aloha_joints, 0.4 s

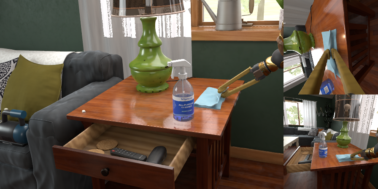R joints -19 51 105 94 49 -62, 837 533 669, 5 81 -58, -1 -58 -82, 4. Camera -645 274 1188, 85 41 -33, 41 -91 -7
[-0.329, 0.896, 1.825, 1.638, 0.856, -1.076, 0.03]

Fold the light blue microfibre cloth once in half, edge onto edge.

[-0.328, 0.895, 1.825, 1.637, 0.857, -1.075, 0.13]
